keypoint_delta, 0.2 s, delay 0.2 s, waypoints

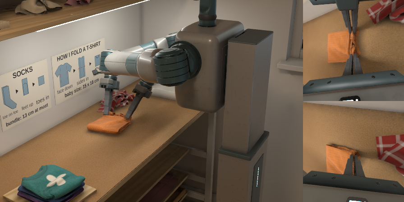R -225 856 1975, -10 92 -39, 35 40 85, 6. L -117 855 1931, -49 84 -21, 27 38 88, 4. Base. Camera 892, 0 37 93, 100 1 0

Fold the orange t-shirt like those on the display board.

R500494504502503504506505512 L505499505501500502503504510 B500500500
